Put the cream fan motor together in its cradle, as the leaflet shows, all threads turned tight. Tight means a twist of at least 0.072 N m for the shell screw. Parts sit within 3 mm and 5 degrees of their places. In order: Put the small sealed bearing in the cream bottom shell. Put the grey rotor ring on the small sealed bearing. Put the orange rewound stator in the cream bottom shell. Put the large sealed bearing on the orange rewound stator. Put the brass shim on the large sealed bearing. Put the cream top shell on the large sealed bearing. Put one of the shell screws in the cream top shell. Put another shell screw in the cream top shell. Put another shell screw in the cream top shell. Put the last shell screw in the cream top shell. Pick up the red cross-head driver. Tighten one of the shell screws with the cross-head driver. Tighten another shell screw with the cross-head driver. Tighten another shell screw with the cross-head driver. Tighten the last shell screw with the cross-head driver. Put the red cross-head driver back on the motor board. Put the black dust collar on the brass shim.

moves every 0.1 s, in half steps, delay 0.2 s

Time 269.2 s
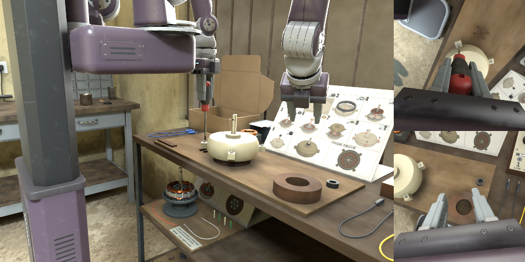C513 R565532426530577557588500453046e545419392 L507530493501600501551499586031e480408486

L498500497500382500500
L498498497500382500500
L498498497500382500500
L498498497499382498500
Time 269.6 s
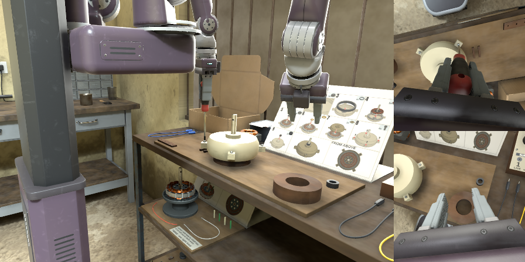C513 R565532426530577557588500453046e545419392 L506530492500600501466499594031e480408486

L499498498499382498500
L500498500500382500500
L500498500500380500500
L500498500500380500500
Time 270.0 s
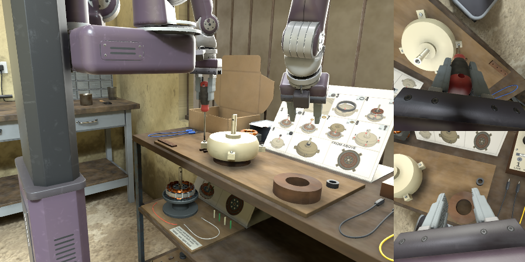C513 R565532426530577557588500453046e545419392 L507530491500600500406499534031e480408485

L500498500500380500500
L500498500502382499500
L501498502502382499500
L501498502500382500500
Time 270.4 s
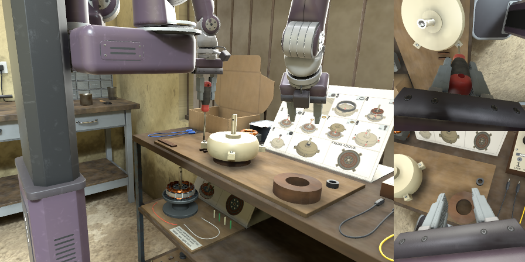C513 R565532426530577557588500453046e545419392 L507530491499600500414499448031e480408486

L499500503500390500500
L497504502502430499500
L497508502502482499500
L496506498500546500500
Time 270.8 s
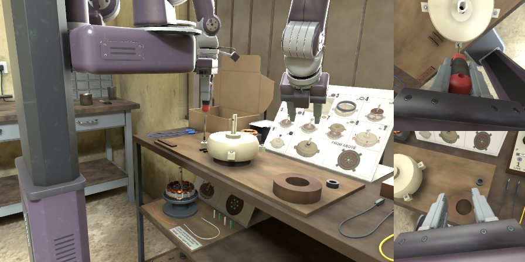C513 R565532426530577557588500453046e545419392 L508531492500600499479499402031e480408486

L496504498498594501500
L495504499498614501500
L493506500498620501500
L491506501500622500500
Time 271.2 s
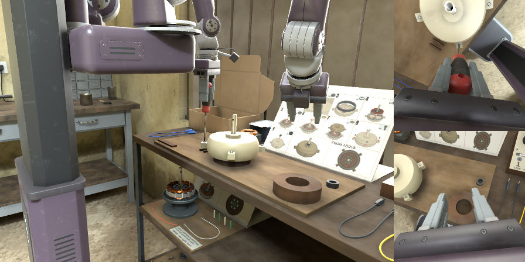C513 R565532425530577557588500453046e545419392 L508531491499600500451500413031e481409486

L491506501500622500500
L492506502500620500500
L493506504500620500500
L493506504500620500500
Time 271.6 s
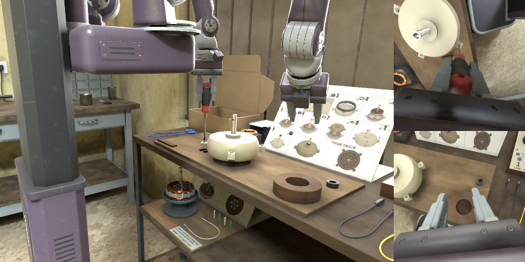C513 R565532426530577557588500453046e545419392 L507531491500600500400500494031e481409485

L495506503501622502500
L496506505503620501500
L496506505502620499500
L496506505500622500500
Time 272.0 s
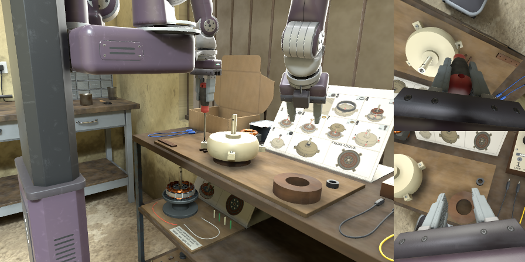C513 R565532426530577557588500453046e545419392 L507531492500600500431500573031e480409486

L497506507500622500500
L499506505502622499500
L499506505502620499500
L500506504502620499500
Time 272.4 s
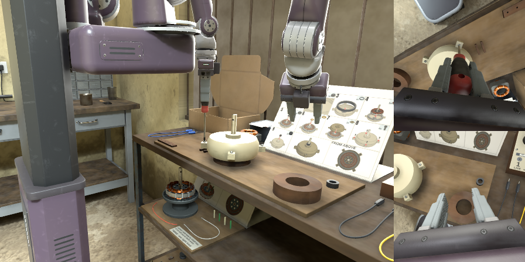C513 R565532426530577557588500453046e545419392 L506531492500600500513500599031e481409486

L499506503501620497500
L499506503501620497500
L499506503501620497500
L501506502501620497500
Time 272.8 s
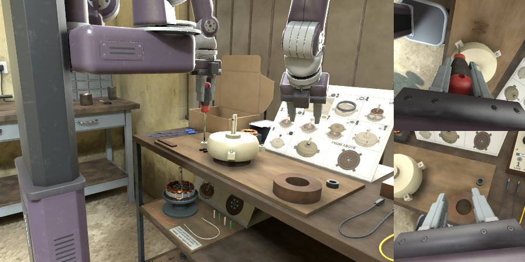C513 R565532426530577557588500453046e545419392 L507531493500600500578500562031e481409487

L501506502501612497500
L501506502499574498500
hold
hold
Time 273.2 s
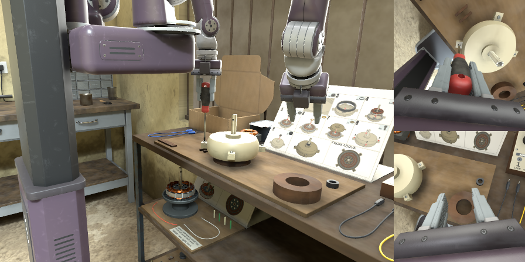C513 R565532426530577557588500453046e545419392 L507531493500600499597500475031e481409487

L497506499501502497500
hold
hold
L498500501
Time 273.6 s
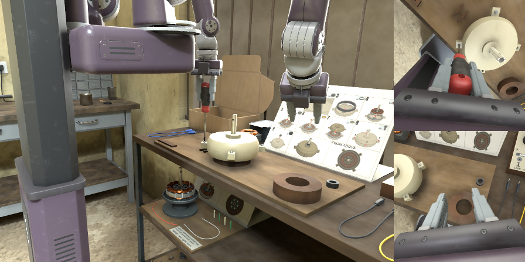C513 R565532426530577557588500453046e545419392 L507531493500600500595500470031e481409487

L498494501500492500500
L497492502500452500500
L494494501502408499500
L493498500502386499500
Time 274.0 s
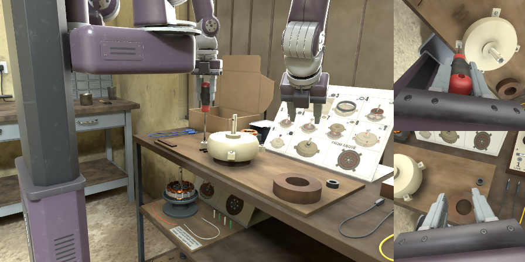C513 R565532426530577557588500453046e545419392 L508531493500600499596500472031e481409487

L495498499500382500500
L495498499500380500500
L495498499500380500500
L495500499500382500500
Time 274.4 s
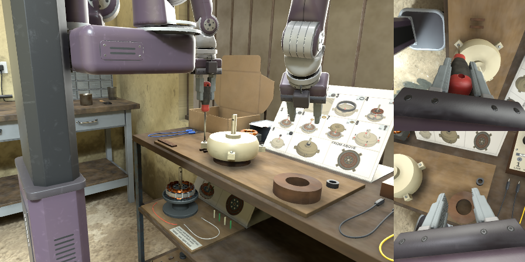C513 R565532426530577557588500453046e545419392 L507530493501600500583499556031e480408486

L495500499500384500500
L496498498500382500500
L496498498500380500500
L498498497500382500500
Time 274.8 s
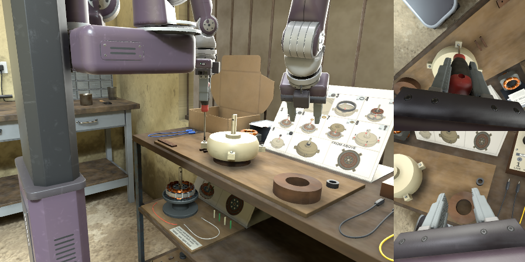C513 R565532426530577557588500453046e545419392 L506531492500600501509499600031e480408486

L498498497500382500500
L499498498500384500500
L499498498499380498500
L499498498500382500500
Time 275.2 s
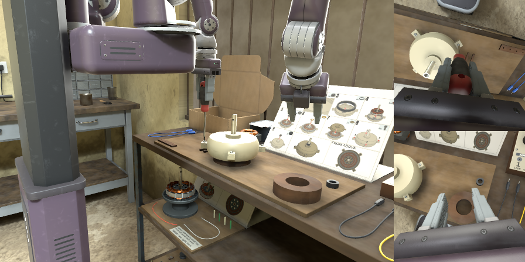C513 R565532426530577557588500453046e545419392 L506530492499600501429499571031e480408485

L499498498500382500500
L500498500502382499500
L501498502502382499500
L501498502500382500500
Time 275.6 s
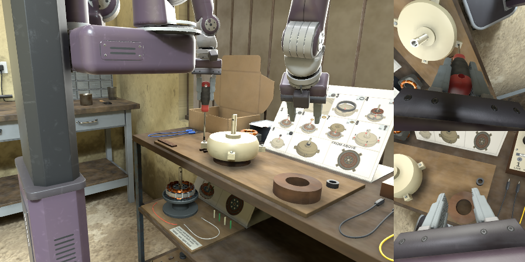C513 R565532426530577557588500453046e545419392 L507530491499600500401499490031e480408486

L501500502500382500500
L501500502502382499500
L499498503502390499500
L497504502500430500500
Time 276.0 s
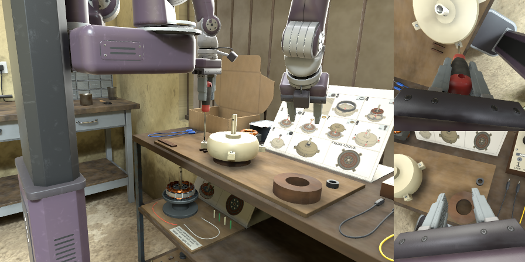C513 R565532426530577557588500453046e545419392 L508531492499600499445499417031e481409486

L496508500500482500500
L496508498500546500500
L496506498500594500500
L495506499500616500500
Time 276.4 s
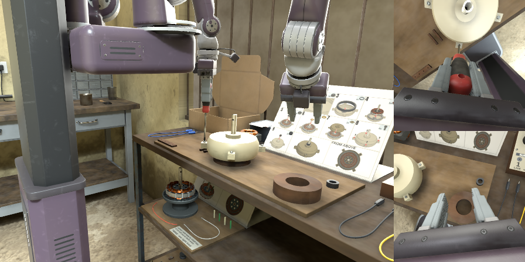C513 R565532426530577557588500453046e545419392 L508531492500600500477500403031e481409486

L493506500497620499500
L492506502497622499500
L492506502500620500500
L494506501502622499500
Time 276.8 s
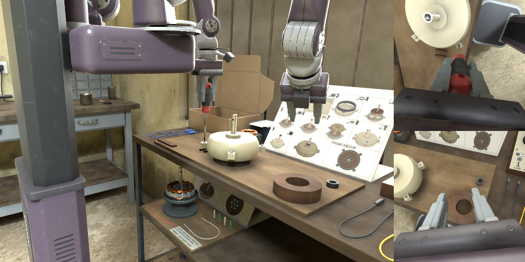C513 R565532426530577557588500453046e545419392 L508531491499600500419499442031e481409486

L494506501502622499500
L495506503500622500500
L496506505500622500500
L496506505500622500500
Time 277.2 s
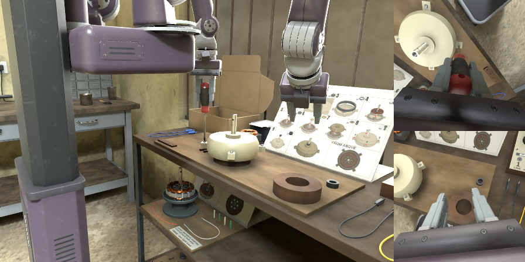C513 R565532425530577557588500453046e545419392 L507531491500600500407500536031e481409486

L496506505502622499500
L496506505502620499500
L496506505502620499500
L499506505502622499500
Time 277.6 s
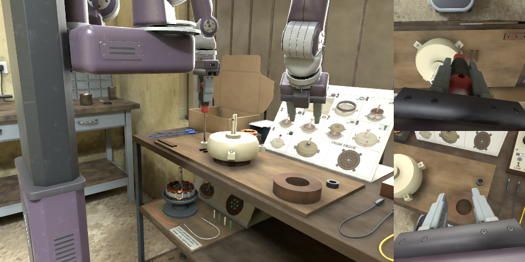C513 R564532426530577557588500453046e545419392 L506531492500600500469500595031e481409486

L499506505502620499500
L500506504502622499500
L500506504502620499500
L500506504501622497500
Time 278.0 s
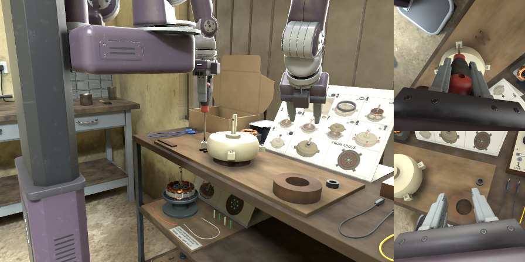C513 R565532426530577557588500453046e545419392 L506531492500600500553500585031e481409487

L501506502501622497500
L501506502501622497500
L501506502499612498500
L500506500499572498500
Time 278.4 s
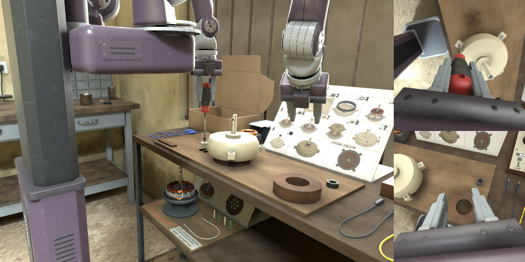C513 R565532426530577557588500453046e545419392 L507531493500600500597500523031e481409487

hold
L498506501501506497500
hold
hold
